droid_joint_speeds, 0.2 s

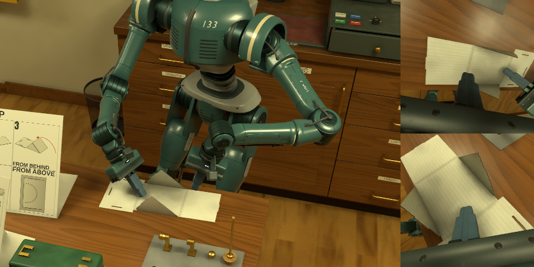R joints 36 4 -42 74 -122 73 -53, 486 78 17, 1 66 -75, 100 -1 1, 0. L joints 43 60 -50 112 -103 79 67, 429 237 94, 12 -29 -95, 39 -87 31, 0. Torso joints 425. Base. Camera 1415 916 1202, -66 -44 -61, -58 82 3

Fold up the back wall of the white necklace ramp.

[0.00, 0.00, 0.00, 0.00, 0.00, 0.00, 0.00, 1.00, -0.06, 0.15, -0.06, 0.07, -0.08, 0.11, 0.00, 1.00, 0.000, 0.000, 0.000, 0.00]
